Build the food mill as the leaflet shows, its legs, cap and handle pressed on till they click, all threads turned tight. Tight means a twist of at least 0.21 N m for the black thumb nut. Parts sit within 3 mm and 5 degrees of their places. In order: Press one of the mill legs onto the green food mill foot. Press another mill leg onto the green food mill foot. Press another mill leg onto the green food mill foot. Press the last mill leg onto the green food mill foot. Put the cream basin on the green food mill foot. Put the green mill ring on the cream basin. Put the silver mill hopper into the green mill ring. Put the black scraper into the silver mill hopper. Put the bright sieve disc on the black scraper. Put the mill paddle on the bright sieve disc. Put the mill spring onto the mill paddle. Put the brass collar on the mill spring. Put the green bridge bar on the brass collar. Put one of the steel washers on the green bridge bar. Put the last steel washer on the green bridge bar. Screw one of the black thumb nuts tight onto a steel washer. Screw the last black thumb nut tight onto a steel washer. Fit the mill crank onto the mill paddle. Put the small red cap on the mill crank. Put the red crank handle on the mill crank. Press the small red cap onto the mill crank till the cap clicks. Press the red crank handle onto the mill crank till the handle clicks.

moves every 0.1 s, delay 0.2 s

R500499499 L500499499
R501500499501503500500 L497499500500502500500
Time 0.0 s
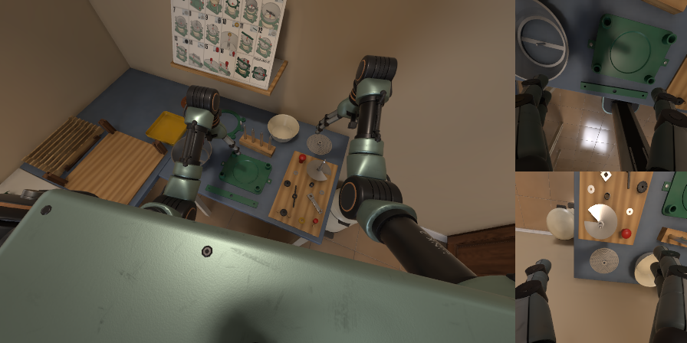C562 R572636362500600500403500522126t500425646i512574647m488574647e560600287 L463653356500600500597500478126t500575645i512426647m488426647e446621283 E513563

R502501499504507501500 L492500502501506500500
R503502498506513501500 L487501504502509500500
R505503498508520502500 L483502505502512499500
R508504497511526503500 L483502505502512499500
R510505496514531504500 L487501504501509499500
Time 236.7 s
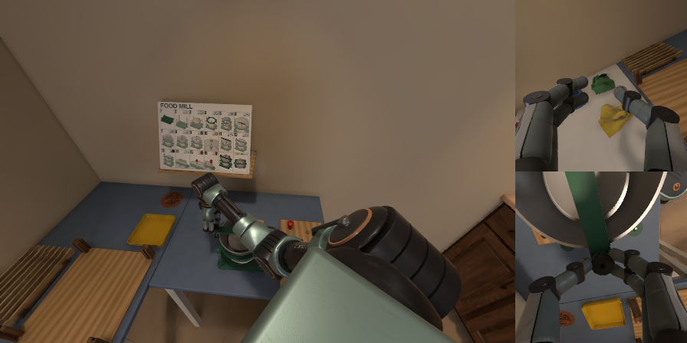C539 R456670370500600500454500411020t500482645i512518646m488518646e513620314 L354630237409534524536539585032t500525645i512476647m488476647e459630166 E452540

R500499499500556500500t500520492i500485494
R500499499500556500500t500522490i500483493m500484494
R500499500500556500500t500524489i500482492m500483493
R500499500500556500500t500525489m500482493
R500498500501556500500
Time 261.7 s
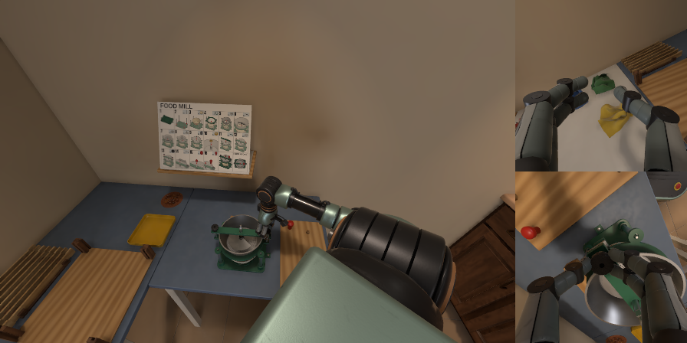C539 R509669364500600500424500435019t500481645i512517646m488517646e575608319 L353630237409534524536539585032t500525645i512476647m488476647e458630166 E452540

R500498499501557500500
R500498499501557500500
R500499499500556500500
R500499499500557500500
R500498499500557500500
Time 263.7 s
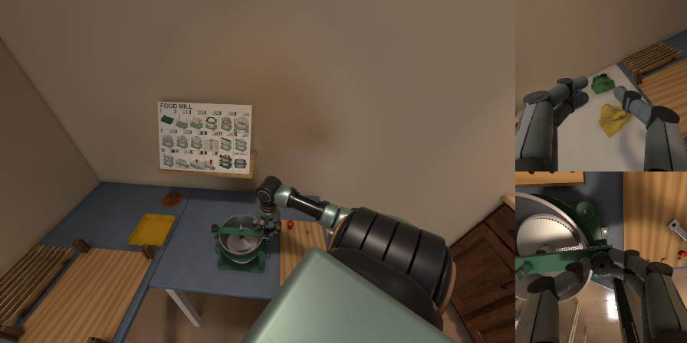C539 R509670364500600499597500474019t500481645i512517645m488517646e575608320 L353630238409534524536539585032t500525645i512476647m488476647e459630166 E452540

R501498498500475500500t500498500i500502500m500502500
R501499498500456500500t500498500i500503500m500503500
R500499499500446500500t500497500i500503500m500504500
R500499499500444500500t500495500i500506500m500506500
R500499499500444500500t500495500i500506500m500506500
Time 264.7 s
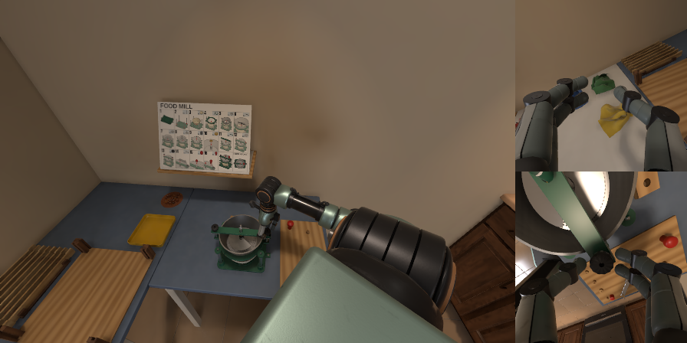C539 R510670364500600500536500593036t500473645i512526646m488526646e575608319 L353630238409534524536539585032t500525645i512476647m488476647e459630167 E452540

R500499499500443500500
R501499499500444500500
R501499499500444500500
R500499499500444500500
R500499499500444500500
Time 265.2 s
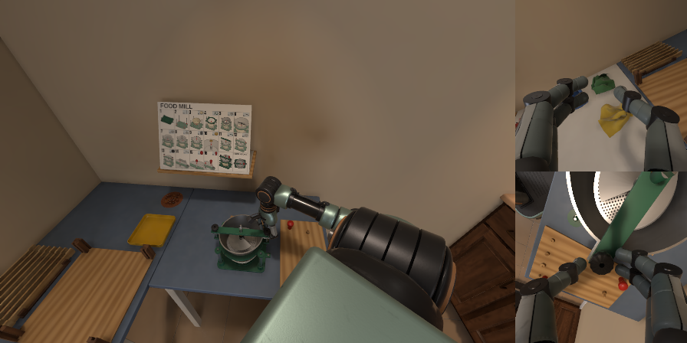C539 R510670364501600500435500576037t500473645i512526646m488526646e575608319 L353630238409534524536539585032t500525645i512476647m488476647e459630167 E452540

R500498499500443500500
R501498499500443500500
R501499499500444500500
R500499499500444500500
R500499499500445500500
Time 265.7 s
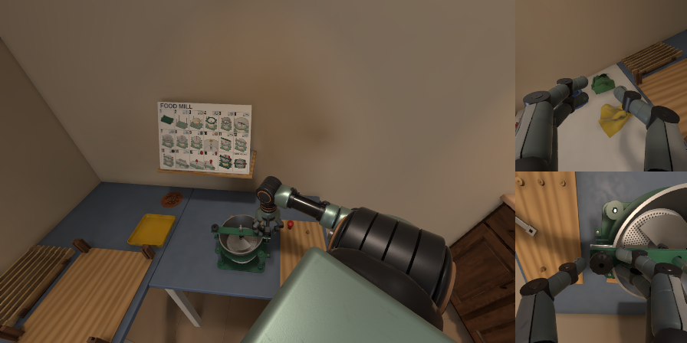C539 R510669364500600500402500480037t500473645i512526646m488526646e576608320 L353630238409534524536539585032t500525645i512476647m488476647e459630167 E452540

R500499500500443500500
R500499500500443500500
R500498499500444500500
R500499498500443500500
R500499499500444500500
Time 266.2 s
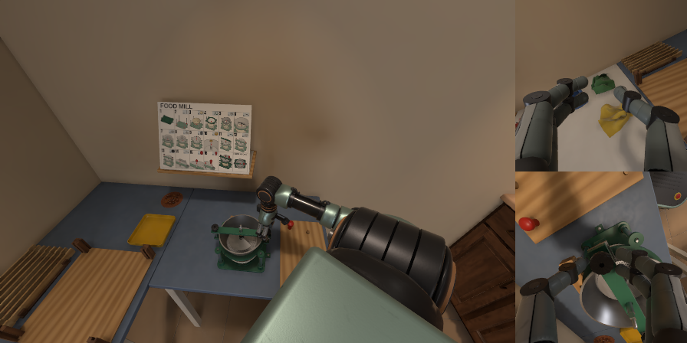C539 R509669364500600500469500405037t500473645i512526646m488526646e576608320 L353630238409534524536539585032t500525645i512476647m488476647e458630167 E452540

R500499499500443500500t500507500i500493500m500492500
R500499499500443500500t500503500i500499500m500498500
R500499498500455500500t500501500
R500499499500476500500t500504500i500496500m500496500
Ri500496500
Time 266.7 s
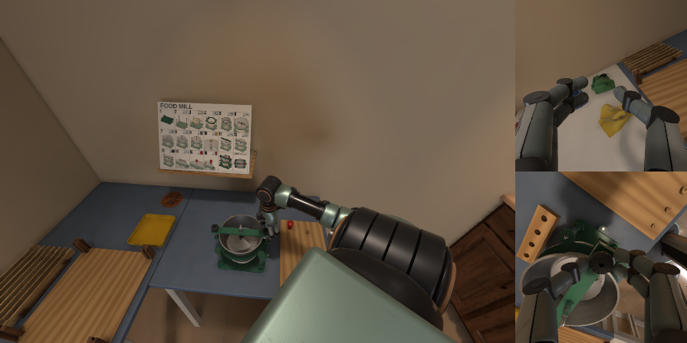C539 R509669364500600500566500425029t500476645i512523646m488522646e575608320 L353630238409534524536539585032t500525645i512476647m488476647e458630167 E452540

Rm500496500
Rt500499500i500496500m500496500
R501499498500510500500m500501500
R501499498500532500500t500510497i500494499m500493498
R501499499500550500500t500524490i500486495m500484494
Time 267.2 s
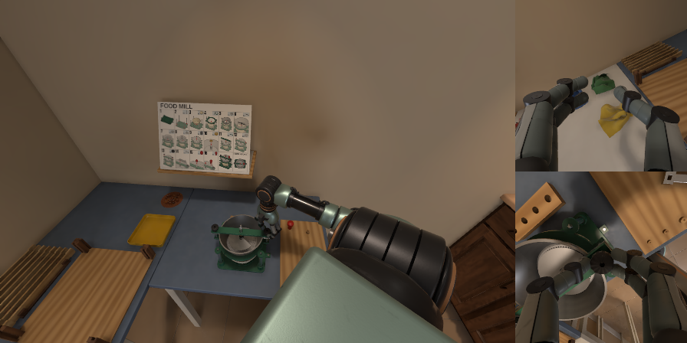C539 R509669364500600499574500433024t500478645i512520646m488519647e575608320 L353630238409534524536539585032t500525645i512476647m488476647e459630167 E452540

R501499499500556500500m500483494
R501499499500557500500t500523490i500486494
R501498498501555500500t500525488i500483493m500482492
R501498498501557500500t500527487i500481492m500480492
R501498498500556500500t500528486i500480492m500479491
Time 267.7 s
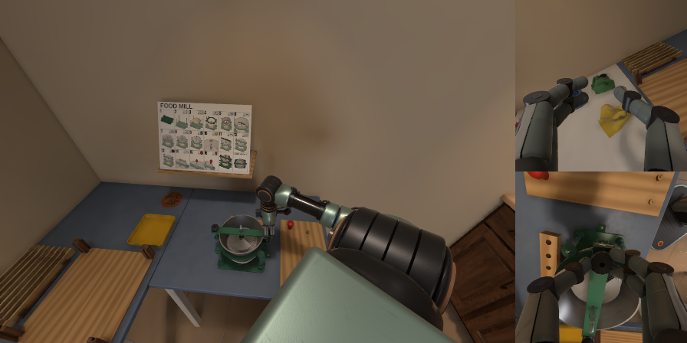C539 R509669364499600500489500401020t500481645i512518646m488518646e576608320 L353630237409534524536539585032t500525645i512476647m488476647e459630166 E452540

R501498498500556500500t500531484i500478490m500477490
R500498498500556500500
R500498497500556500500t500530484i500477490
R500498497500556500500
R500498498500557500500
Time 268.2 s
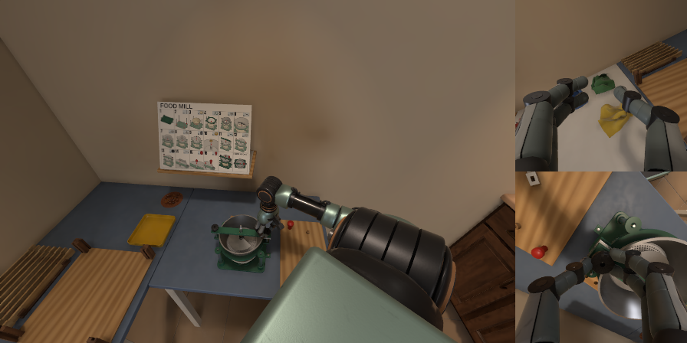C539 R510670364500600500408500460019t500481645i512518646m488517646e576608319 L353630237409534524536539585032t500525645i512476647m488476647e459630166 E452540

R499498498500557500500
R499498498500556500500t500529485i500478491m500478491
R499498498501557500500
R499498498501557500500
R499499499500557500500
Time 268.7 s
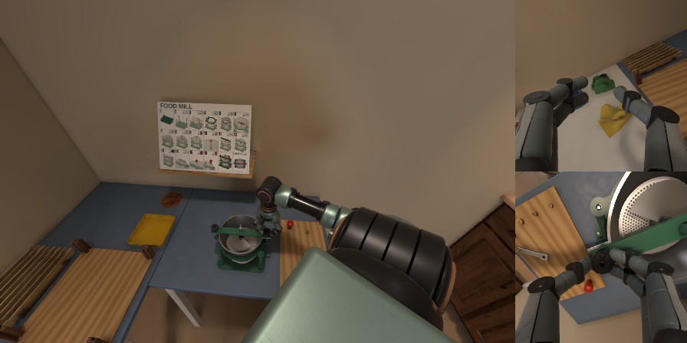C539 R510670364500600500420500561019t500481645i512518646m488517646e575608319 L353630238409534524536539585032t500525645i512476647m488476647e458630166 E452540

R499499499500557500500
R499498499500556500500
R499498499500555500500
R500499500500556500500
R500499500500556500500t500528486i500479491m500479491
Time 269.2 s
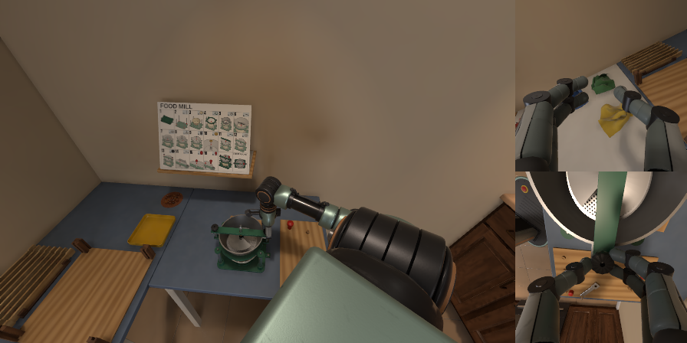C539 R509670364501600500515500599019t500481645i512518646m488517646e575609319 L353630238409534524536539585032t500525645i512476647m488476647e458630167 E452540

R500498500500557500500
R500499500500557500500
R500499500500557500500
R501498500500556500500
R501499499500552500500
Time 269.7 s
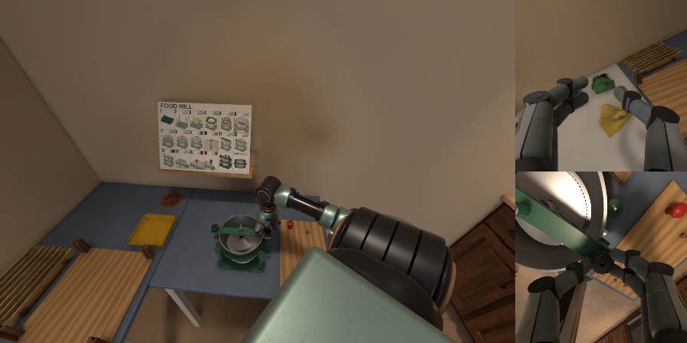C539 R509670364500600499593500536019t500481645i512518646m488517646e575609320 L353630238409534524536539585032t500525645i512476647m488476647e458630167 E452540

R501499499500537500500
R501498499500521500500t500520491i500485494m500485494
R501499499500503500500t500506498i500495499m500495499
R501499499501488500500t500499500i500501500m500501500
R501498498501468500500t500498500i500502500m500502500
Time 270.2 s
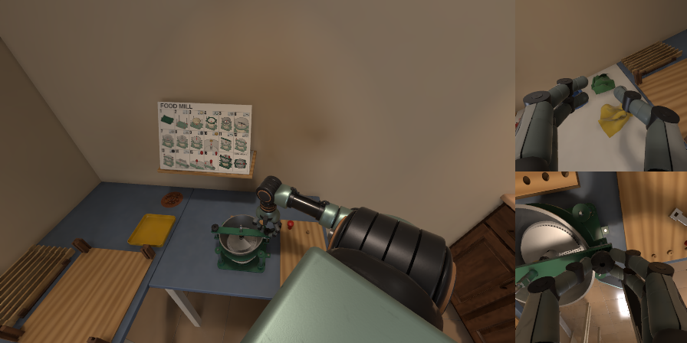C539 R509670364499600499595500470020t500481645i512518646m488517646e575608320 L353630238409534524536539585032t500525645i512476647m488476647e459630166 E452540

R501499498500452500500t500497500i500503500m500503500
R500499499500444500500t500496500i500504500m500505500
R500499499500443500500t500494500i500505500m500507500
R501499498500444500500t500496500
R501499498500443500500i500503500
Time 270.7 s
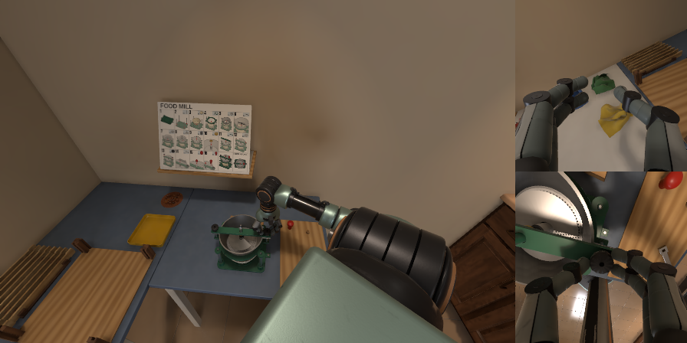C539 R509670364500600500590500543029t500476645i512522646m488522646e575609319 L353630238409534524536539585032t500525645i512476647m488476647e458630167 E452540

R501499499500443500500
R500498499500443500500
R500498499500444500500
R501499499500443500500
R501499499500444500500
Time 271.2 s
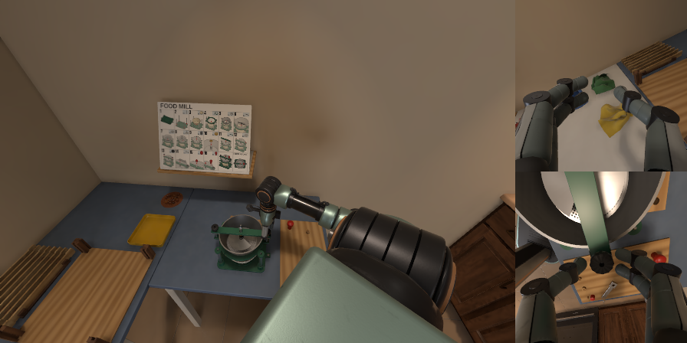C539 R509669364501600500506500600036t500473645i512526646m488526646e575609319 L353630238409534524536539585032t500525645i512476647m488476647e458630167 E452540

R501499499500444500500
R501499499500444500500
R500499499500443500500
R500498499500443500500
R500498499500444500500
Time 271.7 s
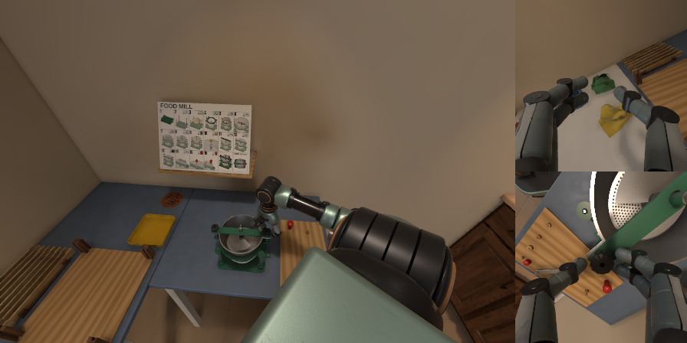C539 R510670364501600500416500554036t500473645i512526646m488526646e575608319 L353630238409534524536539585032t500525645i512476647m488476647e458630167 E452540

R500499499500444500500
R500499499500443500500
R501499499500443500500
R501499499500443500500
R500499499500444500500
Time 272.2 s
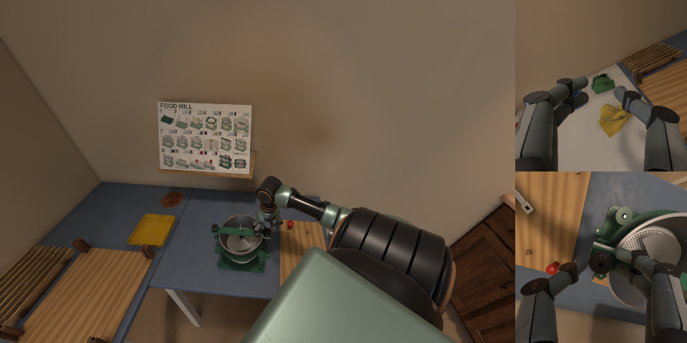C539 R509669364500600501412500453036t500473645i512526646m488526646e576608320 L353630238409534524536539585032t500525645i512476647m488476647e458630167 E452540

R500499499500444500500
R500499499500444500500
R500499499500445500500
R500499499500444500500t500503500i500497500m500497500
R500499499500444500500t500510500i500491500m500490500
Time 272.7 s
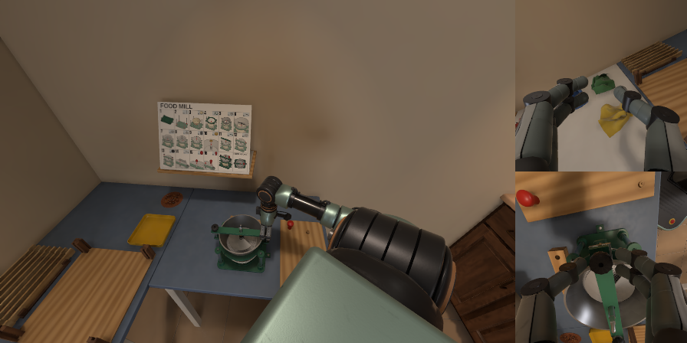C539 R509669364499600500498500400036t500473645i512526646m488526646e576608320 L353630238409534524536539585032t500525645i512476647m488476647e458630167 E452540

R500498499500444500500t500507498i500495499m500495499
R500498499500462500500t500503500i500497500m500497500
R500499498500485500500t500501500i500498500m500499500
Rt500514496i500490498m500490498
Rt500526489i500481493m500481493
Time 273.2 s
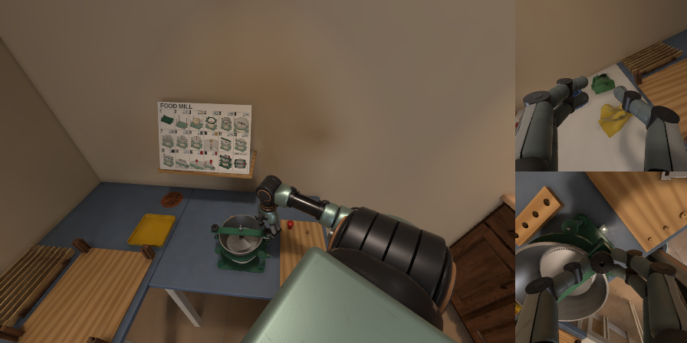C539 R509669364500600499575500434026t500478645i512521646m488521646e575608320 L353630238409534524536539585032t500525645i512476647m488476647e459630166 E452540

R501499499500502500500t500532483i500476490m500476490
R501499499500519500500
R502499499501541500500t500531483i500475489m500477490
R502499498501554500500
R502499498500557500500
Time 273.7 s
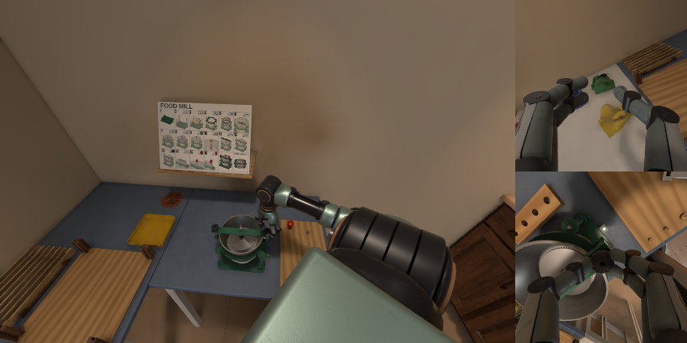C539 R509669364500600499561500420019t500481644i512518646m488517645e576608320 L354630237409534524536539585032t500525645i512476647m488476647e459630166 E452540

R502499498500558500500
R502499498500556500500
R502499498500555500500
R501499497500557500500
R501499497500557500500
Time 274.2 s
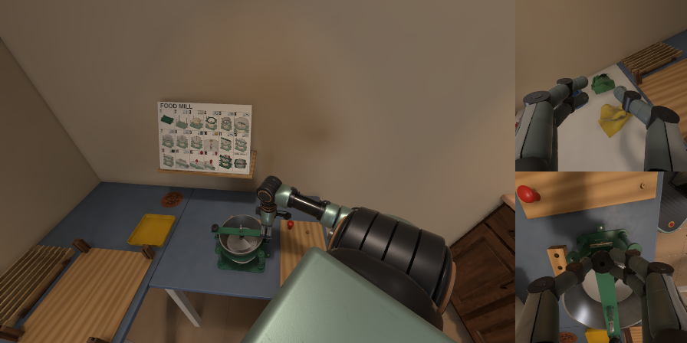C539 R510669364499600500461500408019t500481644i512518646m488517645e576608320 L354630237409534524536539585032t500525645i512476647m488476647e459630166 E452540

R501499497500556500500
R500499497500557500500
R500499497500557500500
R500499497500556500500
R500499497500557500500
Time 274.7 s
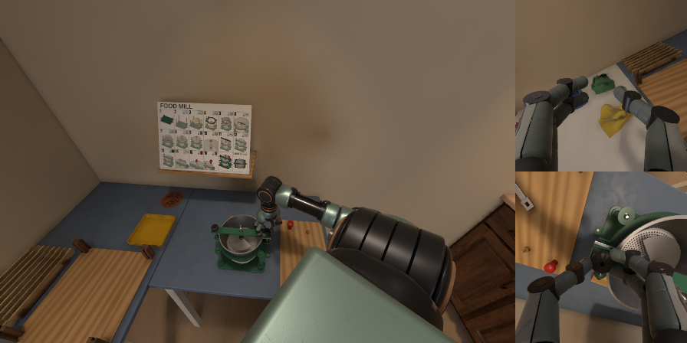C539 R510670364500600500401500489019t500481644i512518646m488517645e576608319 L353630237409534524536539585032t500525645i512476647m488476647e458630166 E452540

R499499497500555500500
R499499498500556500500
R499499498500557500500
R499499498500556500500
R499499499500557500500t500529485i500476490m500479491
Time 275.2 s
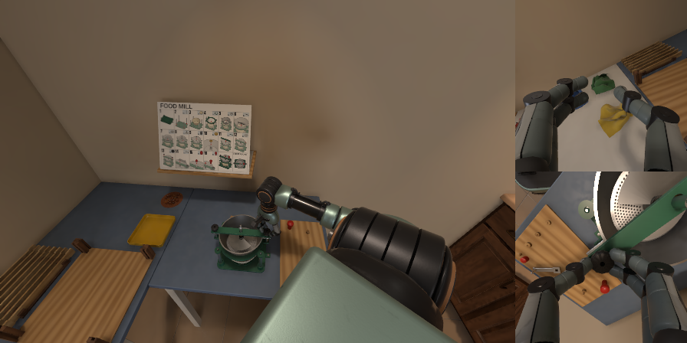C539 R510670364500600500441500581019t500481644i512518646m488517645e575608319 L353630238409534524536539585032t500525645i512476647m488476647e458630167 E452540

R499499499500557500500t500530484i500475489m500478491
R499499499500557500500
R499499500500557500500
R499499500500557500500
R500499500500557500500
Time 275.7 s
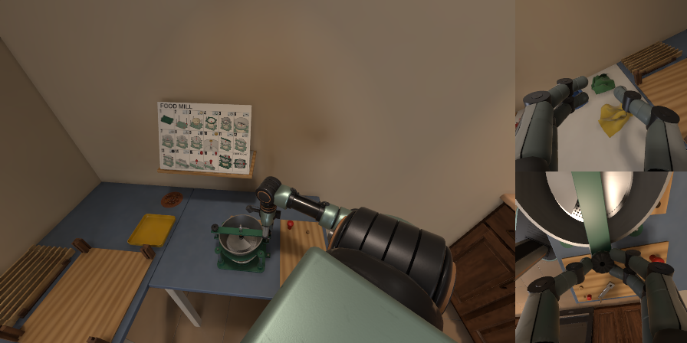C539 R509670364500600500542500591019t500481644i512518646m488517646e575609319 L353630238409534524536539585032t500525645i512476647m488476647e458630167 E452540

R500499500500557500500
R500499500500556500500
R501499500500556500500
R501499500500547500500
R501499500500530500500
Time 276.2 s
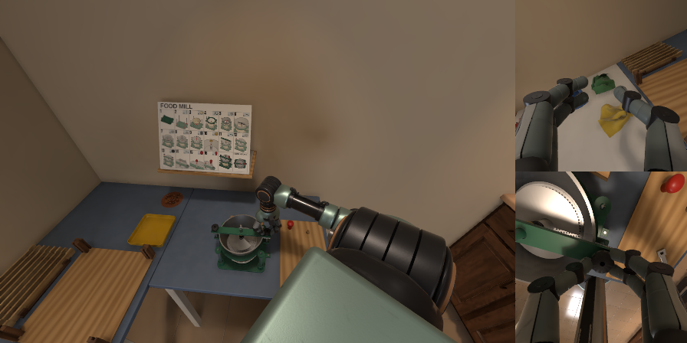C539 R509670364500600499600500507019t500481644i512518646m488517646e575609320 L353630238409534524536539585032t500525645i512476647m488476647e458630167 E452540

Rt500516494i500487496m500488496
R501499499501498500500t500499500i500499500m500499500
R501499499501480500500t500498500i500501500m500501500
R501499499500461500500t500498500i500503500m500503500
R500499499499449500500t500498500i500504500m500504500
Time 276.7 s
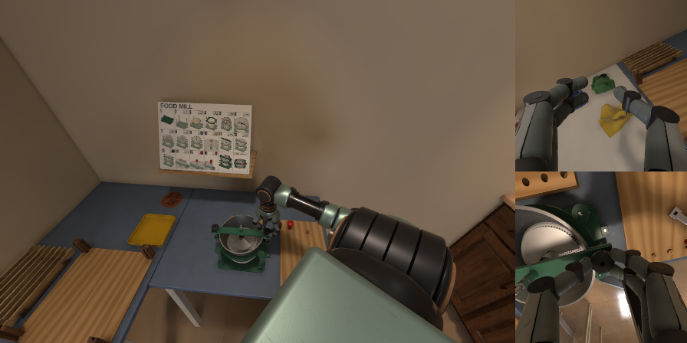C539 R509670364500600500597500476022t500479645i512519646m488518646e575609320 L353630238409534524536539585032t500525645i512476647m488476647e459630167 E452540

R500499498500445500500t500496500i500506500m500507500
R501499498500445501500t500494500m500507500
R501499498500445500500t500496500
R501499498500444500500i500502500
R500499498500444500500
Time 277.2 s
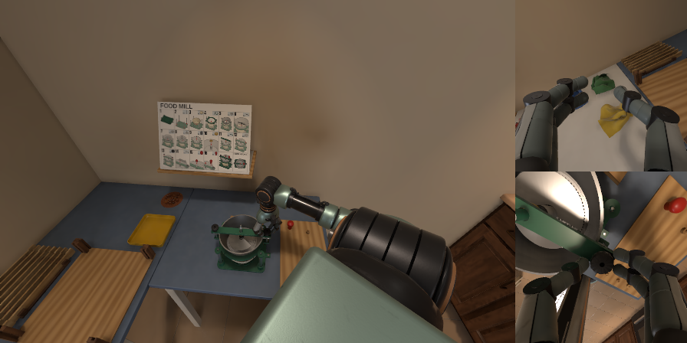C539 R509670364500600499575500566034t500474645i512525646m488525646e575609319 L353630238409534524536539585032t500525645i512476647m488476647e459630167 E452540

R501499499500445500500
R501499499500443500500
R501499499500445500500
R501499499500445500500
R500499499500444500500
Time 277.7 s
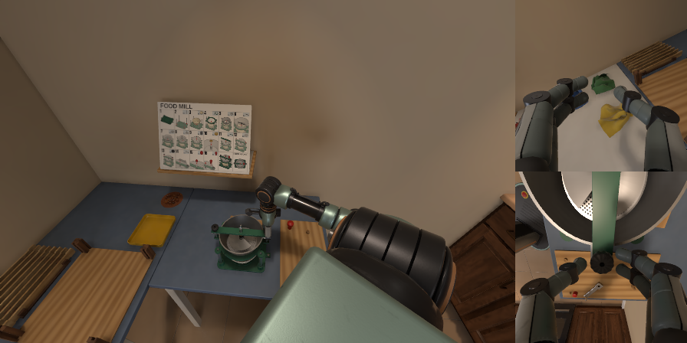C539 R509670364501600500480500598037t500473645i512526646m488527646e575609319 L353630238409534524536539585032t500525645i512476647m488476647e458630167 E452540

R500499499500445500500
R500498499500445500500
R501498499500444500500
R501499500500445500500
R501499500500445500500
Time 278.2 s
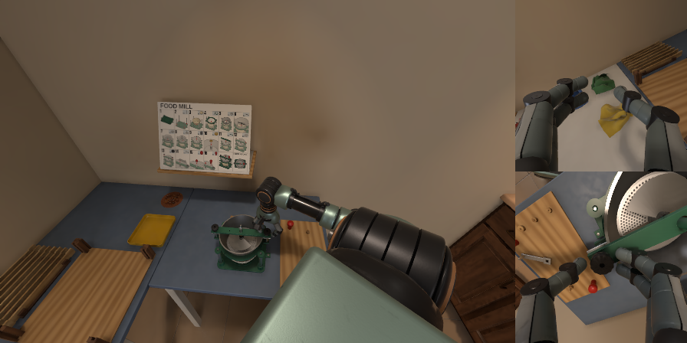C539 R509669364500600501405500531037t500473645i512526646m488527646e576608319 L353630238409534524536539585032t500525645i512476647m488476647e459630167 E452540

R500499499500445500500
R500499499500444500500
R500499499500445500500
R500499499500443500500
R500499499500443500500
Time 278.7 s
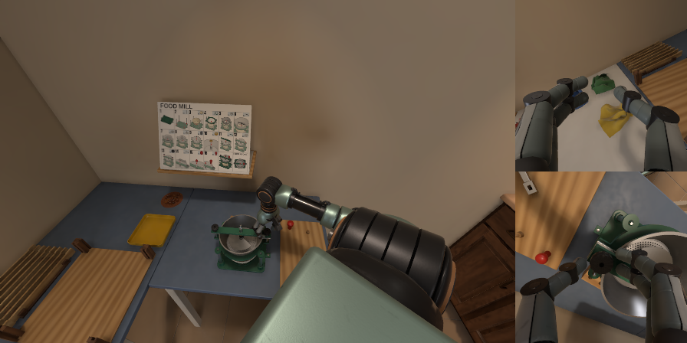C539 R510670364500600501425500434037t500473645i512526646m488527646e576608320 L353630238409534524536539585032t500525645i512476647m488476647e458630167 E452540

R500499499500444500500
R500499499500444500500t500508500i500492500m500493500
R500499499500445500500t500502500i500498500m500498500
R500499499500457500500t500513496i500490498m500490498
R500499499500479500500t500504500i500496500m500496500
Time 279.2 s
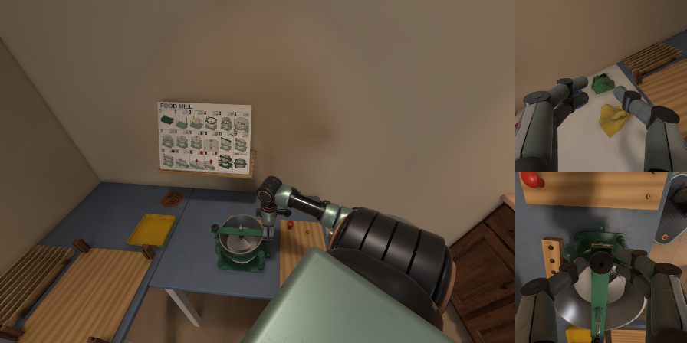C539 R509670364499600500521500402031t500476645i512523646m488524646e575608320 L353630238409534524536539585032t500525645i512476647m488476647e458630167 E452540

Rt500500501
Rt500499501i500501501m500501501
R501499498t500513495i500491497m500491497
Rt500526488i500482493m500482493
R500499499500504500500t500527487i500480492m500481492
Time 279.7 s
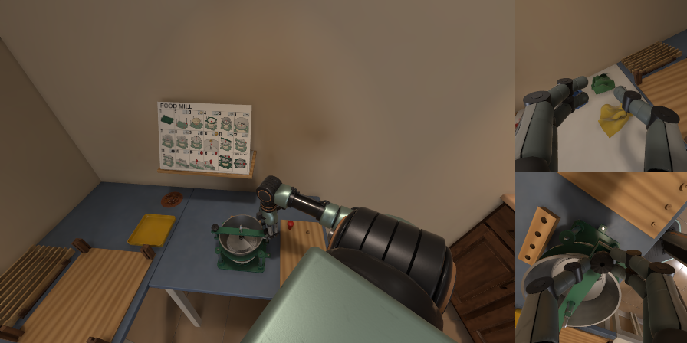C539 R509670364500600499548500412025t500478645i512520646m488520646e575608320 L353630238409534524536539585032t500525645i512476647m488476647e458630167 E452540

R501499498500523500500t500528486i500479491m500480492
R501499498501544500500t500528485i500478490m500479491
R501498498501555500500
R501498498500557500500
R500499498500556500500
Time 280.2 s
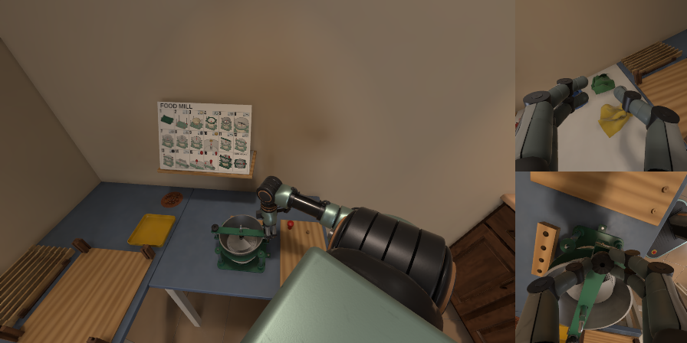C539 R509670364500600500506500400019t500481644i512517645m488518645e576608319 L353630237409534524536539585032t500525645i512476647m488476647e459630166 E452540

R500498498500556500500
R500498498500556500500
R500499498500557500500
R500498498501557500500
R500498498501556500500
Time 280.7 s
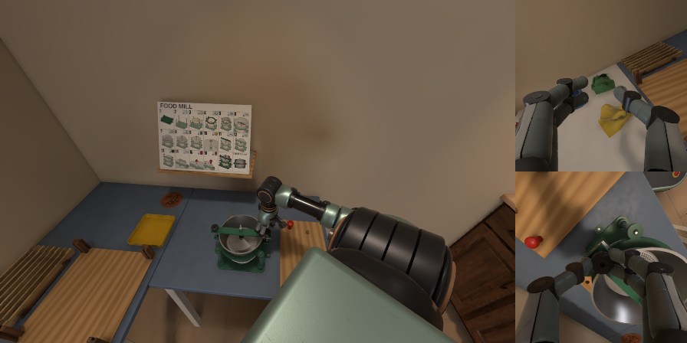C539 R510670364500600500416500446019t500481644i512517645m488518645e575608319 L353630237409534524536539585032t500525645i512476647m488476647e458630166 E452540

R500499498500556500500
R499499498500555500500
R499498499500557500500
R500498499500554500500
R500499499500546500500
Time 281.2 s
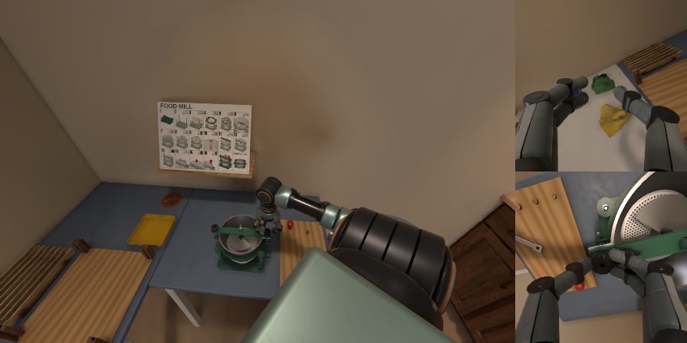C539 R509670364500600500411500546019t500481644i512517645m488518645e575609319 L353630238409534524536539585032t500525645i512476647m488476647e458630167 E452540

R500499499500536500500
R500498499500533500500
R500498499500533500500
R500499499500532500500
R500498499500532500500
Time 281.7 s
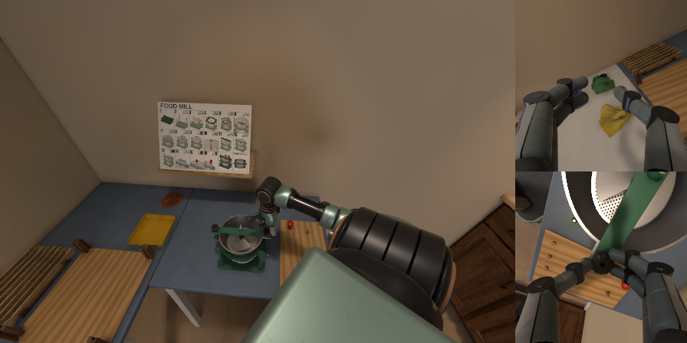C539 R509670364500600500469500595019t500481644i512517645m488518645e575609319 L353630238409534524536539585032t500525645i512476647m488476647e458630167 E452540

R500498499500532500500
R500499499500531500500
R500498499500532500500
R500498499500532500500
R500499499500532500500
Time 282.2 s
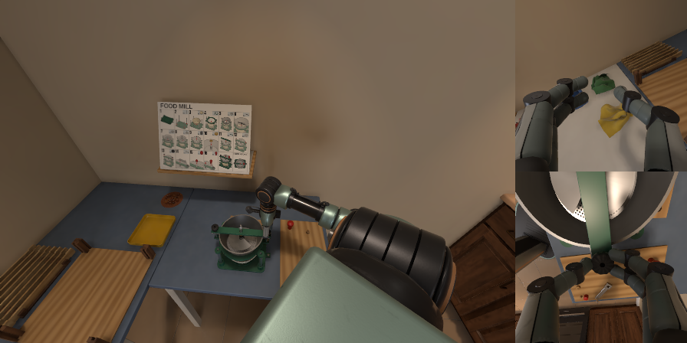C539 R509670364500600499529500596019t500481644i512517645m488518645e575609319 L353630238409534524536539585032t500525645i512476647m488476647e458630167 E452540

R501498499500530500500
R501498499500519500500
hold
hold
hold
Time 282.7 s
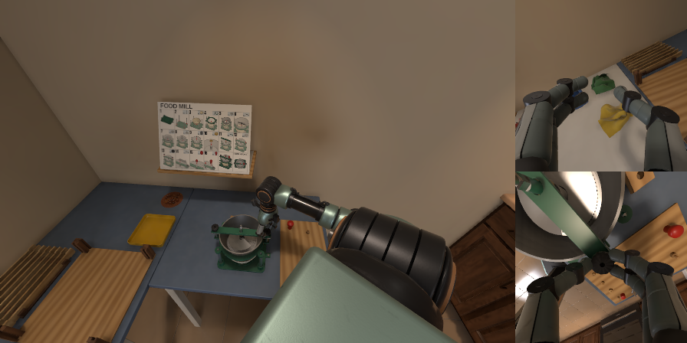C539 R509670364500600499568500573019t500481644i512517645m488518645e575609319 L353630238409534524536539585032t500525645i512476647m488476647e459630166 E452540

hold
R501498499500501500500
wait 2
R501498499500512500500
R501498499500521500500
R501498499500516500500
hold
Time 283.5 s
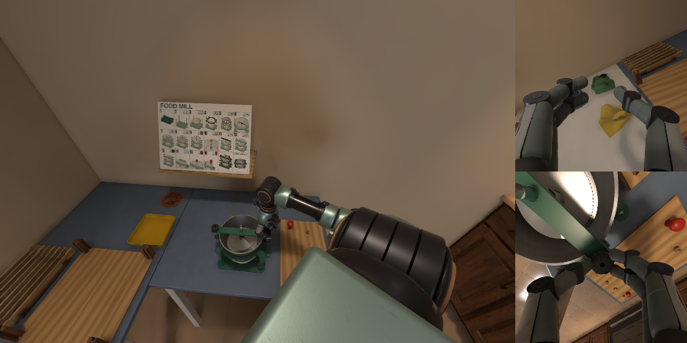C539 R509670364500600499579500562019t500481644i512517645m488518645e575609319 L354630237409534524536539585032t500525645i512476647m488476647e459630166 E452540

hold
R501498499500512500500
R501498499500521500500
R501498499500516500500
hold
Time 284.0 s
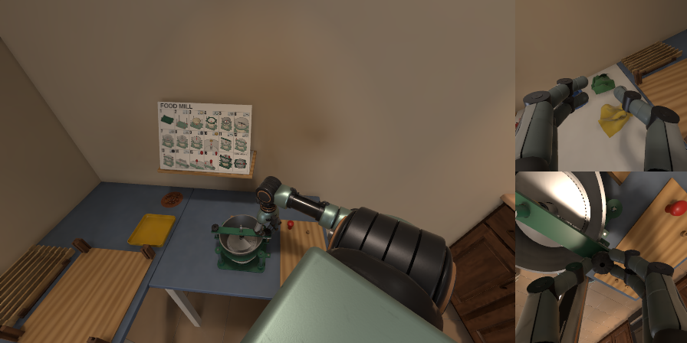C539 R509670364500600499589500545019t500481644i512517645m488518645e575609319 L354630237409534524536539585032t500525645i512476647m488476647e459630166 E452540

hold
R501498499500512500500
R501498499500521500500
R501498499500516500500
hold
